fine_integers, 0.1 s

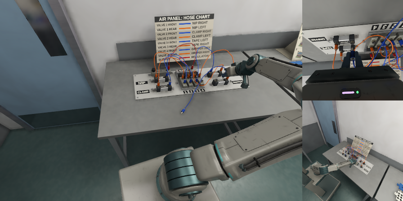R 474 -493 133, 61 -10 -78, 15 99 0, 13. Base. Camera -3 127 656, 61 -19 -77, -30 -96 0
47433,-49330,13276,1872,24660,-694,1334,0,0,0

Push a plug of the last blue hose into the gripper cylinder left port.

50766,-49804,11789,1910,24591,-791,5,3,-2,-1
